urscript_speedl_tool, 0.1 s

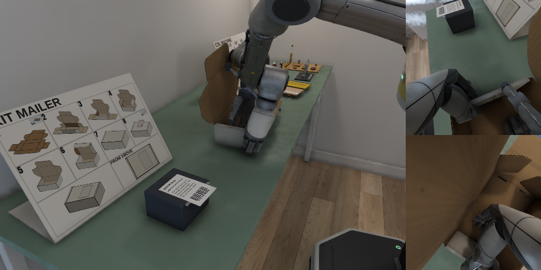R 99 438 947, -43 64 -63, 23 76 61, 90, tips 10 -4 134, 25 103 136, 7 101 136, -12 103 132. L 150 468 880, -3 84 55, 32 -51 80, 9, tips 16 -36 134, 24 -60 134, 6 -62 134, -11 -64 132. Base. Camera 1282, 0 45 89, 100 0 0

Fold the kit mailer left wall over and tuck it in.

speedl(in_tool([0.004, 0.008, 0.003, 0.00, 0.00, 0.00]), a=5) # right
rq_move(0) # right
set_thumb([0.000, 0.000, 0.000]) # right
set_index([-0.001, 0.029, -0.005]) # right
set_middle([0.001, 0.011, -0.008]) # right
set_ring([0.000, 0.026, -0.002]) # right
speedl(in_tool([0.000, 0.000, 0.000, 0.00, 0.00, 0.00]), a=5) # left
rq_move(255) # left
set_thumb([0.000, 0.000, 0.000]) # left
set_index([0.000, 0.000, 0.000]) # left
set_middle([0.000, 0.000, 0.000]) # left
set_ring([0.000, 0.000, 0.000]) # left
set_base([0.000, 0.000, 0.00])
